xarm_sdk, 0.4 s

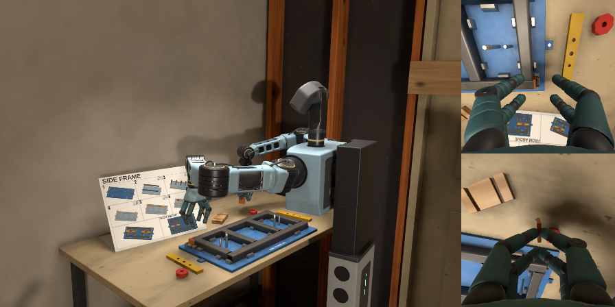R 479 -172 944, -1 1 -100, 7 -100 -1, 0, tips 18 -6 130, 19 10 131, -19 6 130, -19 -4 130. L 402 293 983, -1 0 -100, 19 98 0, 41, tips 18 29 131, 19 -28 131, -19 -29 131, -19 28 131. Base. Camera -542 1433 1531, 56 -81 -19, -82 -57 1
right.set_servo_cartesian([478.5, -172.3, 944.1, -179.6, 0.5, 4.0])
right.set_gripper_position(0)
right.move_thumb(18.4, -5.7, 130.1)
right.move_index(18.6, 9.6, 130.9)
right.move_middle(-18.6, 5.6, 129.9)
right.move_ring(-18.6, -3.8, 130.4)
left.set_servo_cartesian([402.2, 293.3, 983.0, 179.8, -0.4, 169.0])
left.set_gripper_position(310)
left.move_thumb(18.5, 28.5, 131.3)
left.move_index(18.6, -28.4, 131.4)
left.move_middle(-18.6, -28.6, 131.5)
left.move_ring(-18.6, 28.1, 131.3)
base.move(0.0, 0.0, 0.0)

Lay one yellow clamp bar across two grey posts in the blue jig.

right.set_servo_cartesian([473.6, -166.5, 948.0, -180.0, 0.1, 4.0])
right.move_thumb(18.4, 17.0, 115.6)
right.move_index(18.6, -26.0, 105.9)
right.move_middle(-18.6, -25.6, 106.6)
right.move_ring(-18.6, 28.3, 105.1)
left.set_servo_cartesian([397.3, 299.6, 983.1, 180.1, 0.0, 169.0])
left.set_gripper_position(309)
left.move_thumb(18.5, 28.0, 131.5)
left.move_index(18.6, -28.5, 131.4)
left.move_middle(-18.6, -28.7, 131.4)
left.move_ring(-18.6, 28.2, 131.2)
base.move(-52.4, 68.6, -7.5)
